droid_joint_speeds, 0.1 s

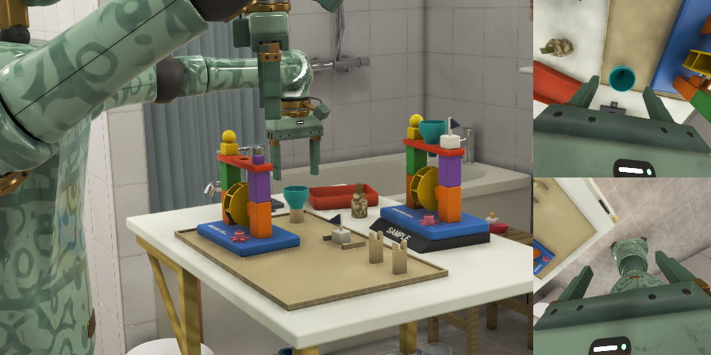R joints 133 10 -90 90 -97 117 -138, 412 14 339, 0 0 -100, 0 -100 0, 110. L joints 99 66 -92 46 126 -107 -53, 499 636 115, 0 -1 -100, -92 -39 1, 78. Torso joints 278. Base. Camera 342 -1116 485, 5 98 -21, 100 -6 -4

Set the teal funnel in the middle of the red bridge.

[0.00, -0.01, 0.00, -0.01, 0.00, 0.00, 0.00, 0.00, -0.04, 0.01, 0.00, 0.02, -0.01, 0.05, -0.01, 0.29, 0.000, 0.000, 0.000, 0.00]
